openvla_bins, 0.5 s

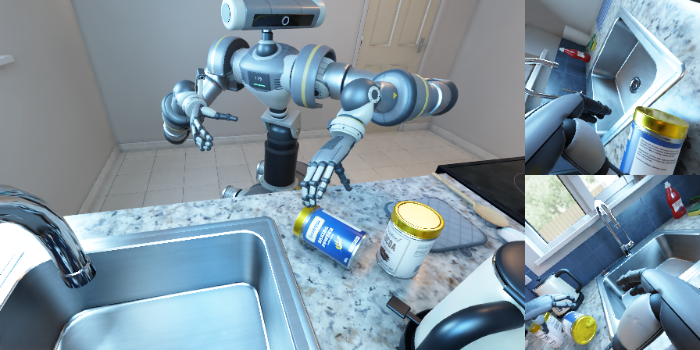R -92 -110 624, 89 42 -17, -40 56 -73, 81, tips 13 -20 99, 18 98 99, 3 99 100, -11 99 97, -24 96 80. L 130 39 513, 16 97 17, 88 -22 42, 81, tips 13 15 101, 18 -91 103, 3 -95 102, -11 -95 100, -23 -89 85. Camera 1343, 2 -83 -55

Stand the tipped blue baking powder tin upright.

128 128 128 128 128 128 255 128 128 128 128 128 128 128 128 128 128 128 128 128 128 128 137 145 117 134 76 93 255 129 128 128 128 128 128 128 128 128 128 128 128 128 126 127
